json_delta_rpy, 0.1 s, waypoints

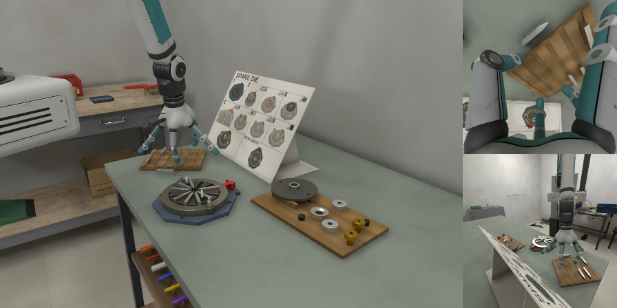R 619 131 57, 16 8 -98, 87 45 18, 89, tips 0 -53 147, 112 -36 130, 31 43 147, -31 43 147, -113 -37 129. Base. Camera -108 -552 433, 76 53 -37, 56 -83 -3

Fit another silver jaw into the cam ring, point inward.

{"arm": {"position": {"x": -40.6, "y": -7.9, "z": 0.7}, "rotation": {"roll": -3.3, "pitch": 7.0, "yaw": -0.2}, "grip": 0.39, "thumb": {"thumb_x": 0.0, "thumb_y": 15.8, "thumb_z": 0.1}, "index": {"index_x": 0.7, "index_y": 0.1, "index_z": -1.0}, "middle": {"middle_x": -9.1, "middle_y": -13.0, "middle_z": 0.1}, "ring": {"ring_x": 9.1, "ring_y": -12.9, "ring_z": 0.1}, "little": {"little_x": -0.3, "little_y": 0.2, "little_z": -0.3}}, "base": {"forward": 0.0, "left": 0.4, "turn_left": 0.0}}
